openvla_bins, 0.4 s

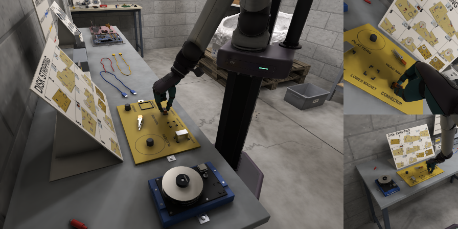R -28 -24 783, -2 83 56, -93 19 -31, 1, tips 16 36 125, 16 58 126, 6 45 63, -10 43 56, -22 42 51. Base. Camera 451, 2 -83 -56

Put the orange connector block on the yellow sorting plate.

128 130 129 128 128 128 0 128 128 128 128 128 128 128 128 128 128 128 128 128 128 128 128 128 128
